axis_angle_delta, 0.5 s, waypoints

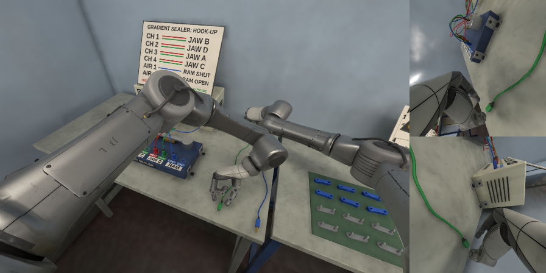R 871 -265 41, 56 -31 -77, 49 87 0, 15, tips 15 29 134, 16 73 135, 7 47 80, -11 43 71. L 430 -57 42, -51 21 -83, -38 -93 0, 14, tips 15 -29 134, 16 -72 135, 7 -47 80, -11 -43 71. Base. Head 0 41. Camera 141 -2 586, 75 0 -66, 0 -100 0

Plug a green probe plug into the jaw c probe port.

right position: 0.0 -0.2 -2.6; rotation: -0.17 0.02 0.99 2.3; gripper: 1.5; thumb: 0.0 -0.1 0.0; index: 0.0 0.0 0.0; middle: 0.0 0.0 0.0; ring: 0.0 0.0 0.0
left position: 0.0 0.0 -2.6; rotation: 0.05 -0.19 -0.98 2.3; gripper: 1.5; thumb: 0.0 0.0 0.0; index: 0.0 0.0 0.0; middle: 0.0 0.0 -0.1; ring: 0.0 0.0 0.0
base: 0.0 0.0 0.0
